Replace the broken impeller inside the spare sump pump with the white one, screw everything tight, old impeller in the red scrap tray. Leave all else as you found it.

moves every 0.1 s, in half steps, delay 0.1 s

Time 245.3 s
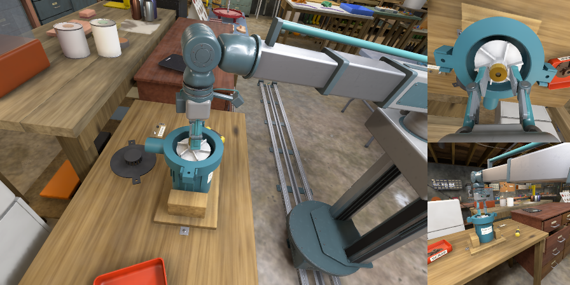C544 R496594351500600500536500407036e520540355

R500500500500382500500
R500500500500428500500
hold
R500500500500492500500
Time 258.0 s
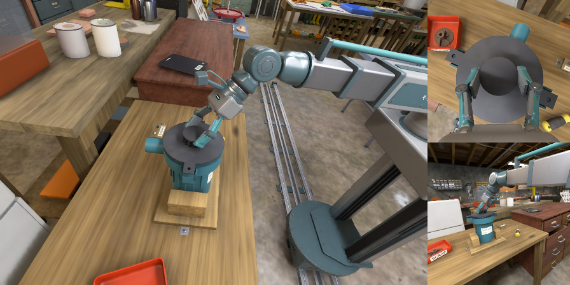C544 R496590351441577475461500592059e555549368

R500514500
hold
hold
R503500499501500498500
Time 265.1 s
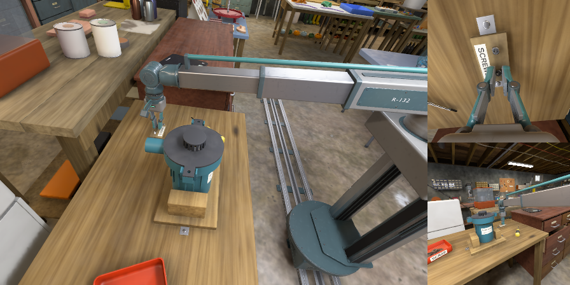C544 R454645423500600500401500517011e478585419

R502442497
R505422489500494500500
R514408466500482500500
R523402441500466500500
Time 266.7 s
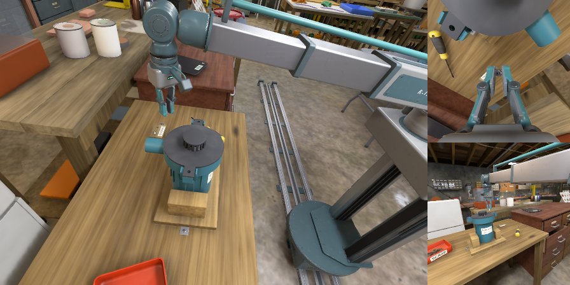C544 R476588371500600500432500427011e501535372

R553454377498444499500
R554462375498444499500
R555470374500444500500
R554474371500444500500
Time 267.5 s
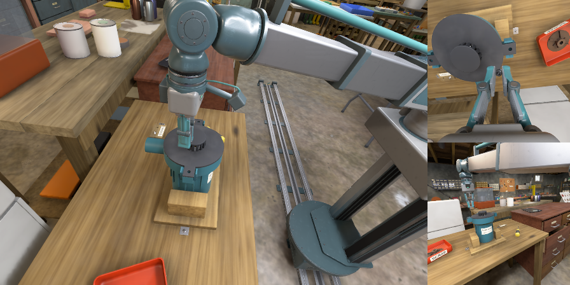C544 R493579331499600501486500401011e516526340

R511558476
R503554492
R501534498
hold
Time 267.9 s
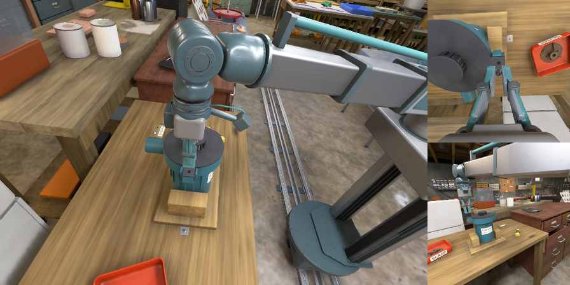C544 R494588327500600500493500400011e518535334

hold
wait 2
R500502500
R500506500
R500512500
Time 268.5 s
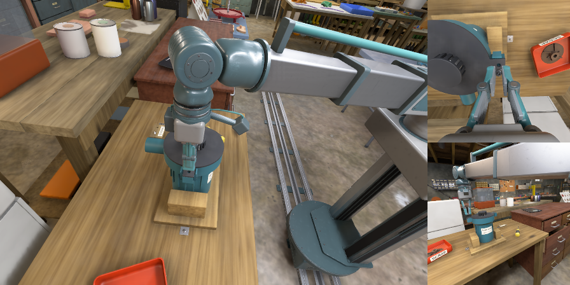C544 R495589327500600500493500400011e518536334

R500514500
R500516500
R500514500
R500514500
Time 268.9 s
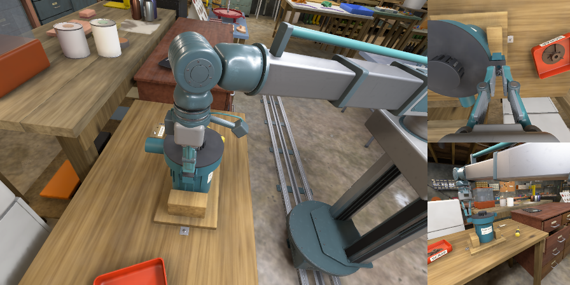C544 R495591327500600500493500400011e518538334

R500514500
R500500500
hold
hold
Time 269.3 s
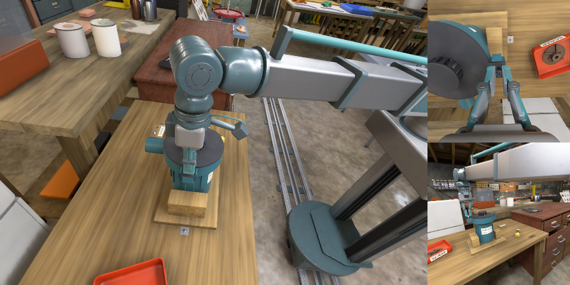C544 R495592327500600500493500400011e519538334

hold
hold
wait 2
R500494500503500495500
R500488500506500490500
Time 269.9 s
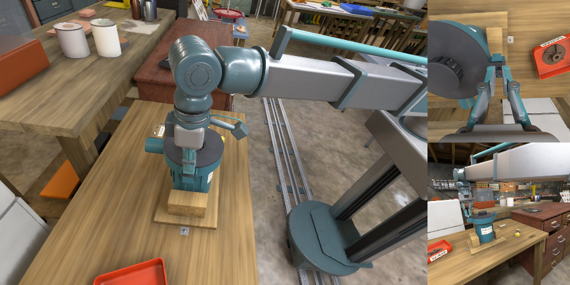C544 R495592327501600500493500400011e518538334

R498488499510500485500
R498492499513500480500
R498494499512500477500
R498496499513500475500
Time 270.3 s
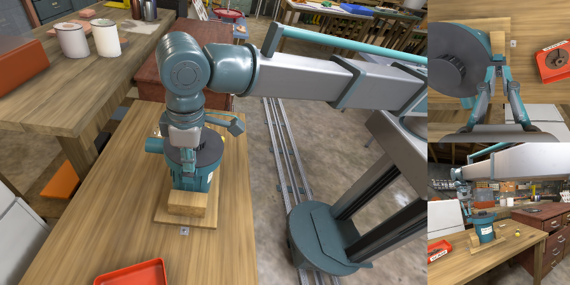C544 R494590327511599506494507400011e512537330

R498496499512500477500
R497498498511500479500
R498498499509500487500
R498500499
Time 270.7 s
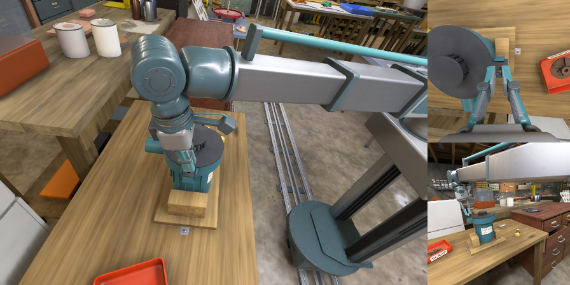C544 R494590326523596513495514401011e505538326

hold
hold
R500502500
R500508500
R500512500
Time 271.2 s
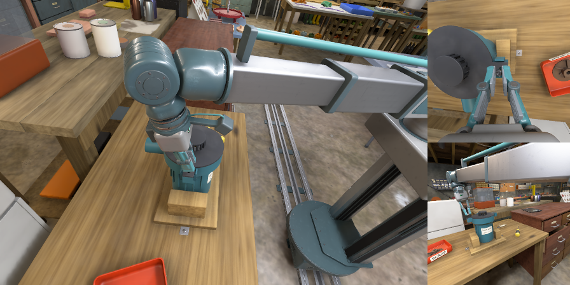C544 R494590326524596514495515401011e504538326

R500514500
R500514500
R502514501
R502514501
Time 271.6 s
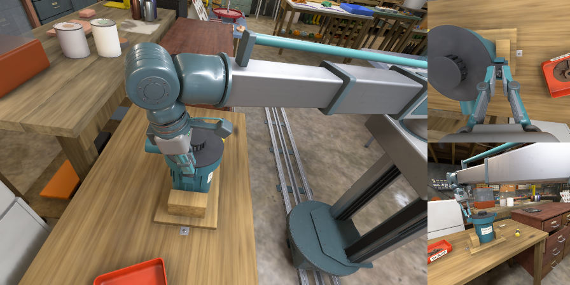C544 R494592326524596514495515401011e504540326

R500514500
R500514500
R502510501501500498490
R500500500500500500496
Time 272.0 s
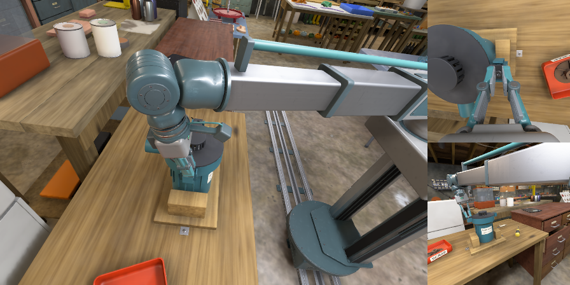C544 R494594326523596514495515401011e504542326

hold
R500500500500500500496
R502500501500500500504
hold
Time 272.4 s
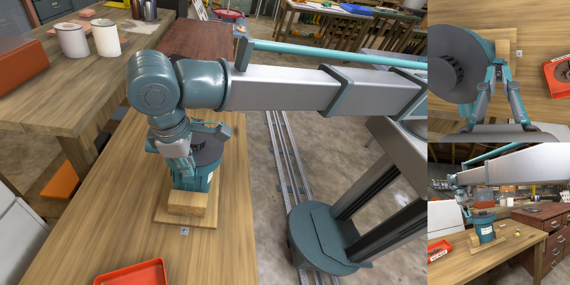C544 R494594326524596514495515401011e504542326

hold
R502500501500500500511
hold
hold
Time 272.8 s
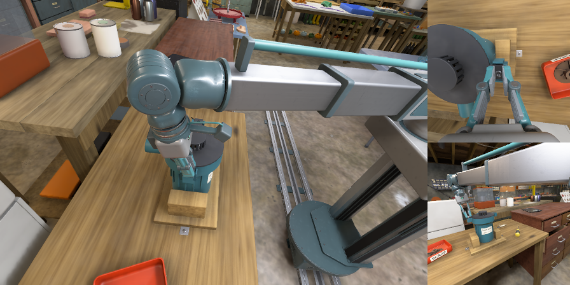C544 R494594327523596513495515401021e505541326

hold
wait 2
R498482499
R498462503
R487436525498494499500
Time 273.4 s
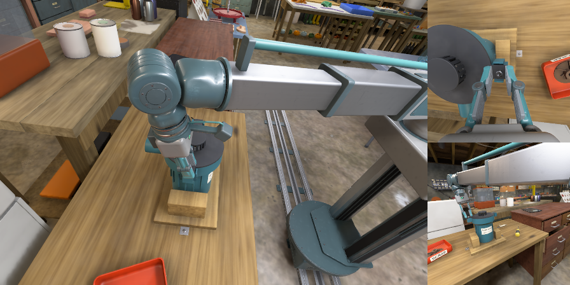C544 R494593327524596513495515401022e504539326

R475428553497488501500
R457440589495482504500
R446460615494476506500
R438478631491472506500
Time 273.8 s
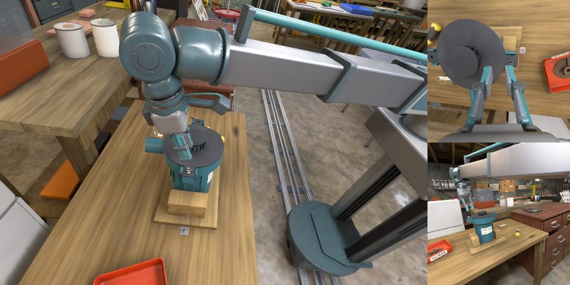C544 R489582336521597513502513401022e500530337

R434490636491470506500
R434506636491470506500
R435524634493468507500
R439546629493468507500
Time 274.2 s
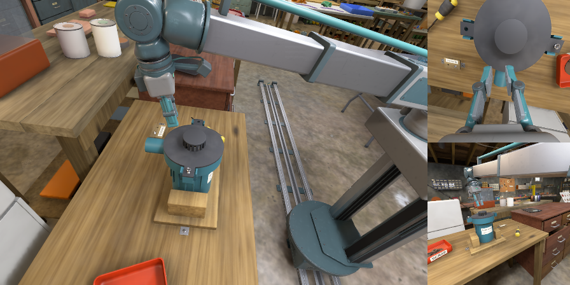C544 R480580356517598511517508402022e495528353

R442564624493468507500
R446580615491468506500
R449590610490470508500
R451600602490470508500
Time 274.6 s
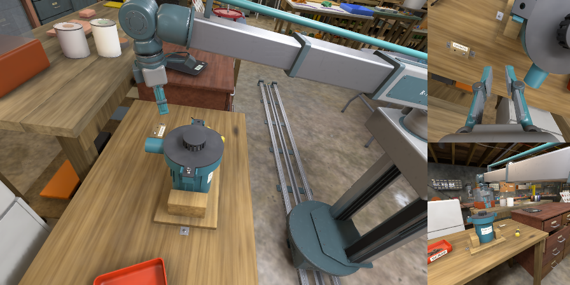C544 R470589378511599509535505406022e488536374

R454604599493470507500
R455610592493470507500
R456610591493472507500
R456612591493472507500
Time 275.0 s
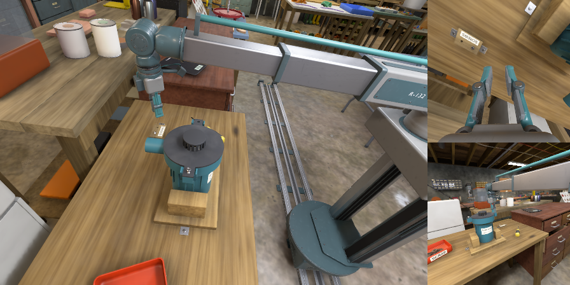C544 R462607395506600505551502414022e484551391

R457612589493472507500
R464610574494476506500
R474604555495482504500
R487586532
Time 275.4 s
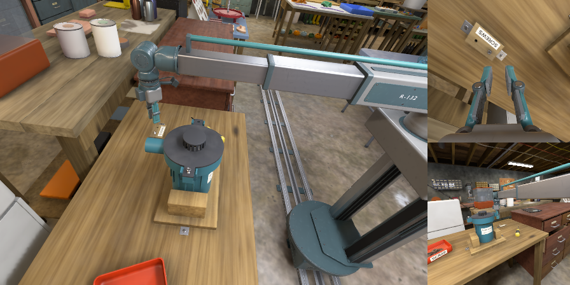C544 R454628411501600501565500424022e478572409

R494566513
R500540504
hold
hold
